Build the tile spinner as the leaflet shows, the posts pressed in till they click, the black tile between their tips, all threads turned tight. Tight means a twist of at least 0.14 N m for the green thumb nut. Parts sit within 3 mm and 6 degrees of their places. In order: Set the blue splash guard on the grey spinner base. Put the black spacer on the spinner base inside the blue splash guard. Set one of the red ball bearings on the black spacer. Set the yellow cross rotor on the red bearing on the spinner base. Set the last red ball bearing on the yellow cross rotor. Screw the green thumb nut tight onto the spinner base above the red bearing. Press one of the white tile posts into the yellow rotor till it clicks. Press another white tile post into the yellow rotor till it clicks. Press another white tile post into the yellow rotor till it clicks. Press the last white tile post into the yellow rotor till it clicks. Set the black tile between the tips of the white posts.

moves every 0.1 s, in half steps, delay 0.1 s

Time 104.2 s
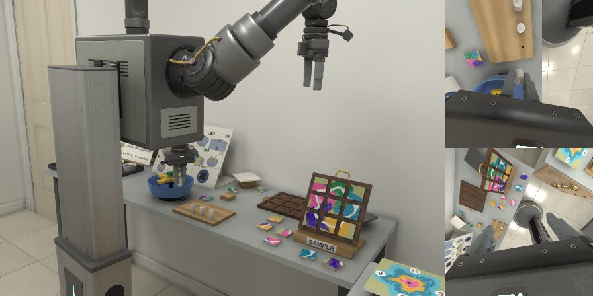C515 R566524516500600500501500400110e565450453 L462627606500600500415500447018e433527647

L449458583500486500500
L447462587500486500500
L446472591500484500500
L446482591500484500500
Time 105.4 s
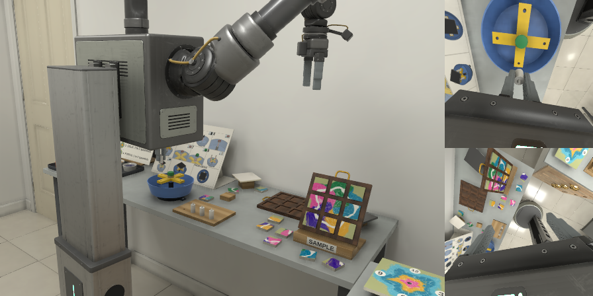C515 R566524516500600500501500400110e565450453 L438617646500600500430500429018e387514652

hold
hold
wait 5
L500518500
L500538500
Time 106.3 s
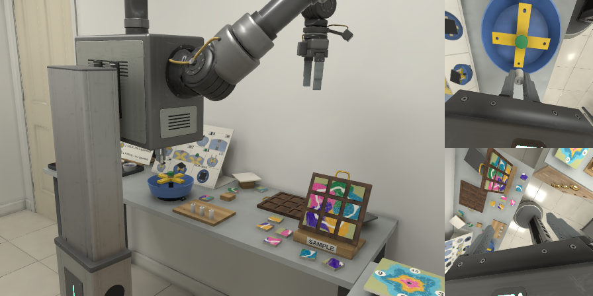C515 R566524516500600500501500400110e565450453 L438618646500600500430500429018e388514652

L500546500
L502544500
L502532500
L500522500
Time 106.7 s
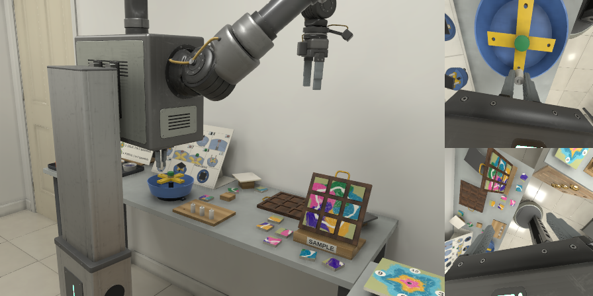C515 R566524516500600500501500400110e565450453 L438626646500600500430500429018e390519652

L500514500
L500514500
L498514500496500496500
L498514500494500492500
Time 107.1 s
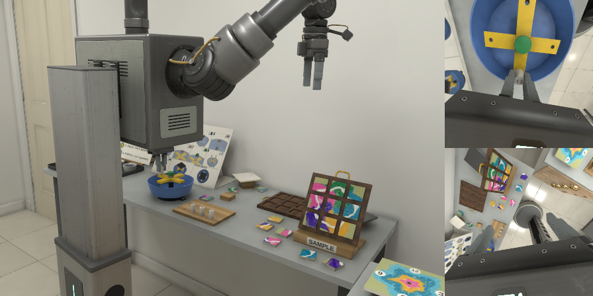C515 R566524516500600500501500400110e565450453 L438630646500600500430500429018e391521652

L500514502494500490500
L500516500494500492500
L500520500
L500524498498500498500
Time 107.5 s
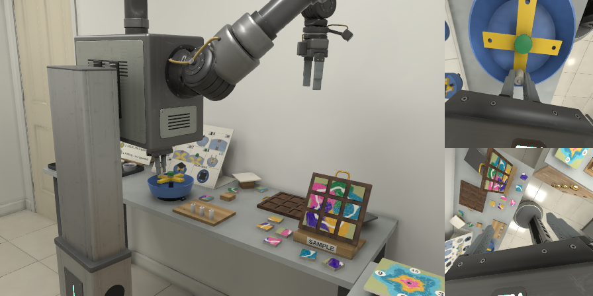C515 R566524516500600500501500400110e565450453 L438632646506600496430501429018e387523651

hold
L500520498
L500510498500500504500
L500500498504500506500
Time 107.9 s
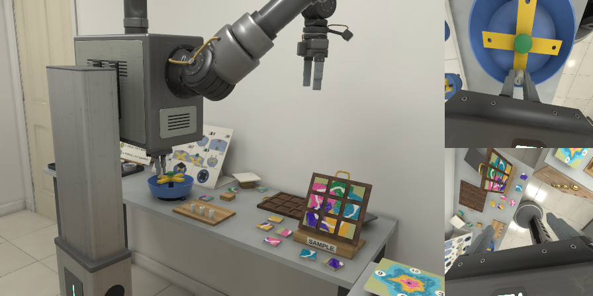C515 R566524515500600500501500400110e565450453 L437633646507600495430502429018e386523651

L500496498506500510500
L500494498506500510500
L500492498
L500492498
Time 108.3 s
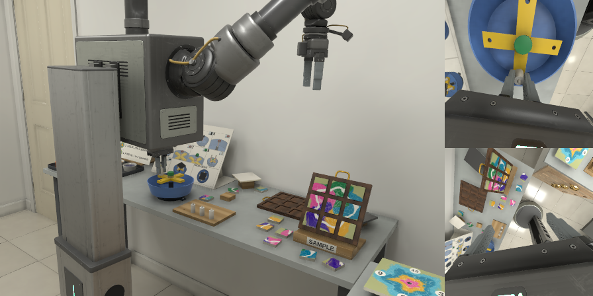C515 R566524516500600500501500400110e565450453 L438632646502600499430500429018e390522652

L500494500
L500496500500500500500
hold
hold
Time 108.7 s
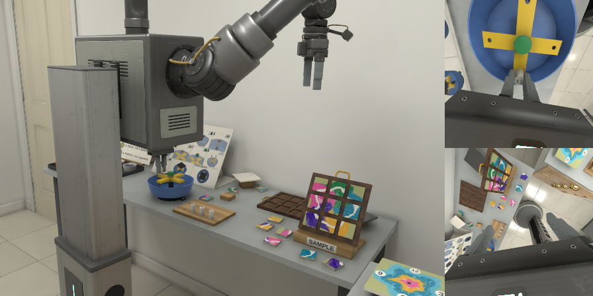C515 R566524516500600500501500400110e565450453 L438631646500600500430500429018e391522652

L500496500500500500517
hold
hold
hold
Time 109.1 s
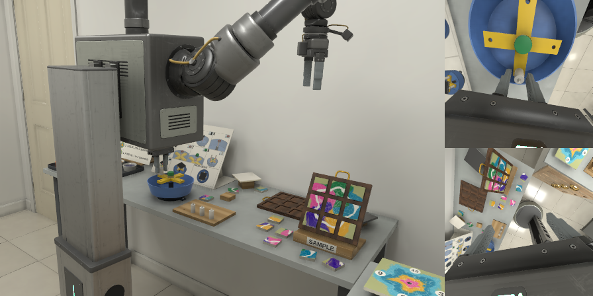C515 R566524516500600500501500400110e565450453 L438630646500600500430500429035e391522652

L500498498
L500482498
L502464498
L508448490
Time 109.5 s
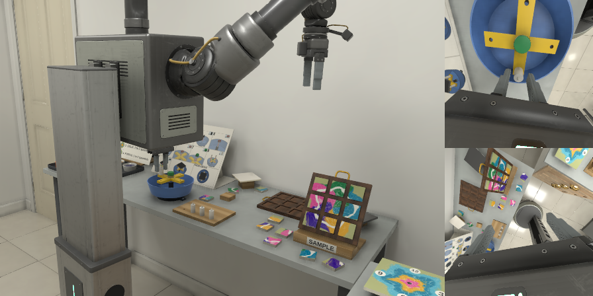C515 R566524516500600500501500400110e565450453 L438628646500600500430500429035e390521652

L516442478
L531456453
L547478431
L559496415
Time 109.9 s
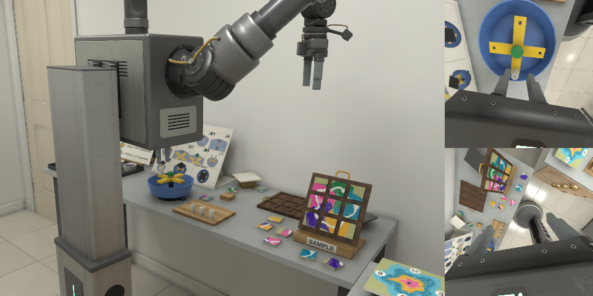C515 R566524516500600500501500400110e565450453 L442618639500600500430500429035e391516652

L563506411e596512502
L562516409e608516496
L563524411
L559534413
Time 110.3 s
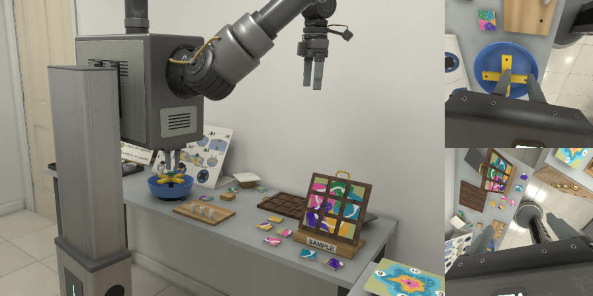C515 R566524516500600500501500400110e565450453 L455620621500600500430500429035e411518652

L559540413
L557544417
L555546419
L555546421
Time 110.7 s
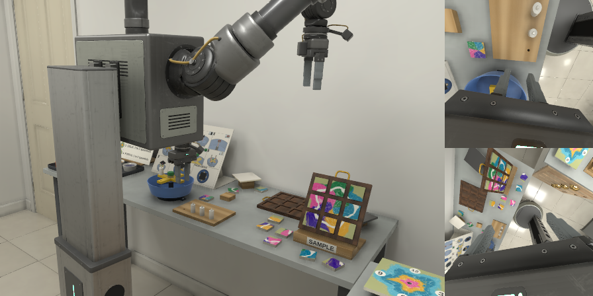C515 R566524516500600500501500400110e565450453 L467629603499600500430500429035e433528647

L549542427e579544451
L537534445e557534459
L525524462e538522471
L512512482
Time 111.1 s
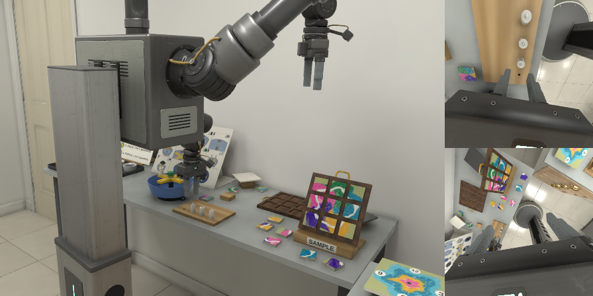C515 R566524516500600500501500400110e565450453 L476637589499600500430500429035e450537637

L504504494
hold
hold
hold
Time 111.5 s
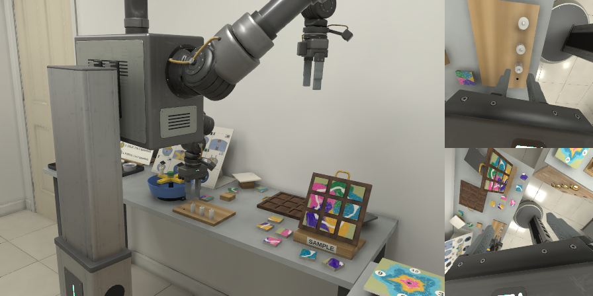C515 R566524516500600500501500400110e565450453 L477638588500600500430500429035e452539634

hold
hold
hold
L500516502
L500532500
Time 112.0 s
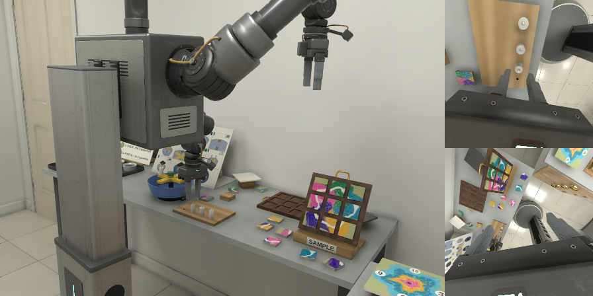C515 R566524516500600500501500400110e565450453 L477638588500600500430500429035e452539635

L498546500
L500550500
L498542500
L500526500
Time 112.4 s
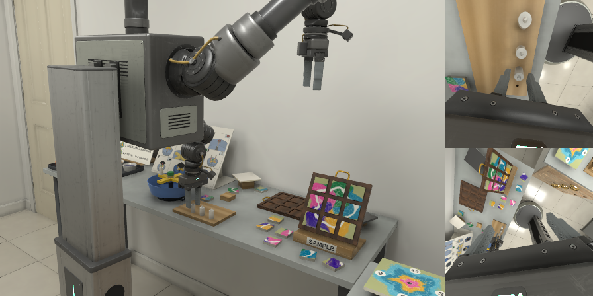C515 R566524516500600500501500400110e565450453 L477648588499600500430500429035e451545633

L500512500
L500504500
hold
hold
L500500500500500500465
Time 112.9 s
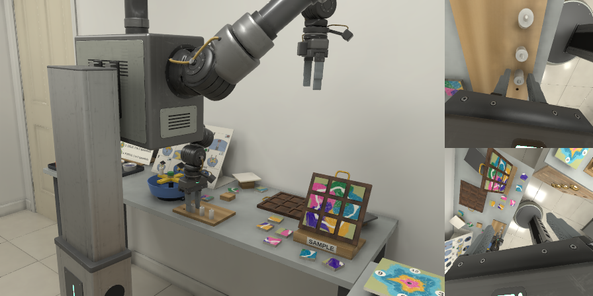C515 R566524516500600500501500400110e565450453 L477650588500600500430500429035e451547632

hold
hold
hold
hold
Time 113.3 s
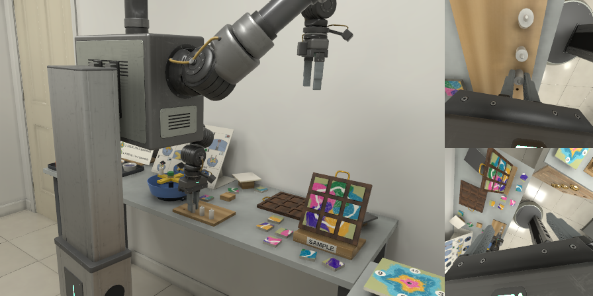C515 R566524516500600500501500400110e565450453 L477650588500600500430500429018e451547632

hold
L500492500
L500478500
L500460500
L500444500
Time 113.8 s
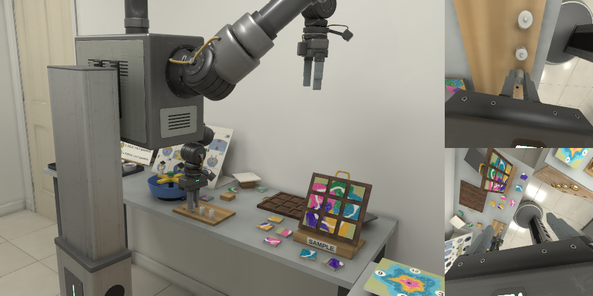C515 R566524516500600500501500400110e565450453 L477647588500600500430500429018e451546633

L500440500
L500448500
L498466500
L498484500
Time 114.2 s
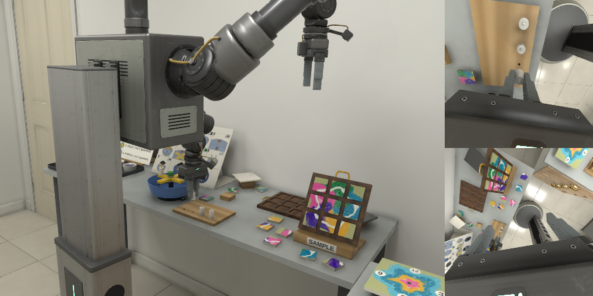C515 R566524516500600500501500400110e565450453 L477636588500600500430500429018e452538635

L500496500
hold
hold
hold
L494490514
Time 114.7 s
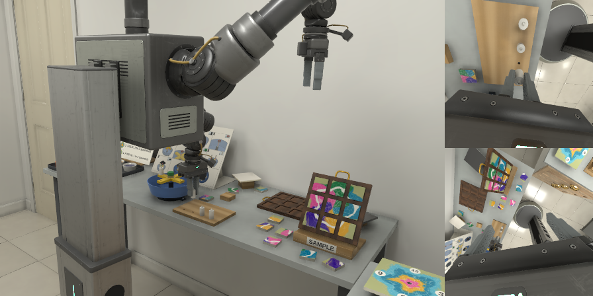C515 R566524516500600500501500400110e565450453 L477635588500600500430500429018e452537635

L489480534
L481466560
L475458580e435446547
L470452593e421440549
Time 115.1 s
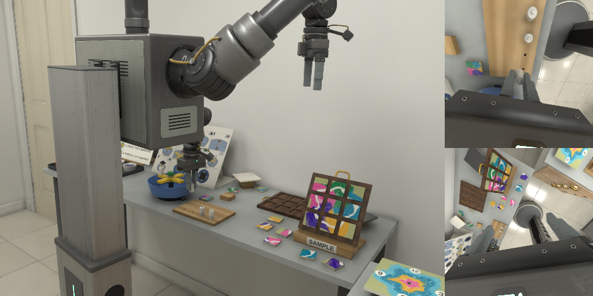C515 R566524516500600500501500400110e565450453 L475630596500600500430500429018e447533640

L468450597e415442543
L468454599e411448538
L468462601e412456529
L468474605500500500500e418464521
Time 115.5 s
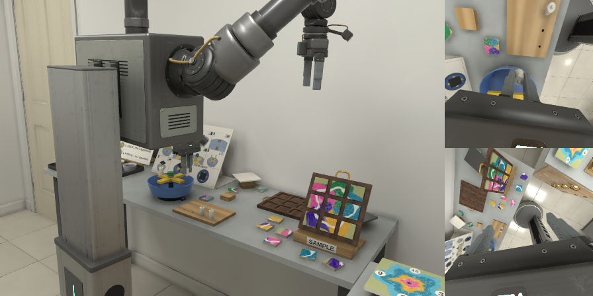C515 R566524516500600500501500400110e565450453 L468620617500600500430500429018e429521649

L466482607e422476515
L466494605e434486511
L468502599
L475502578
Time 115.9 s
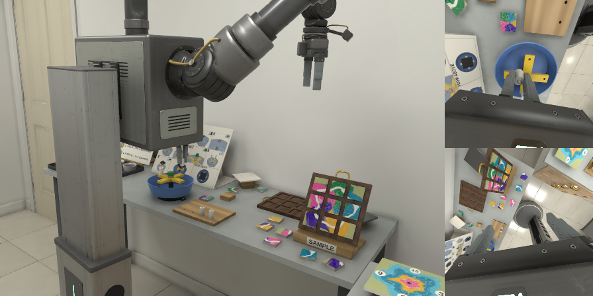C515 R566524516500600500501500400110e565450453 L461617639500600500430500429018e413515652

L483502554
L492502526
L498500508
hold
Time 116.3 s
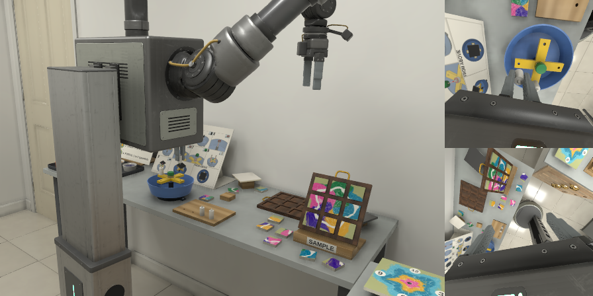C515 R566524516500600500501500400110e565451453 L458618649500600500430500429018e407515653

hold
hold
hold
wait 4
L500520500
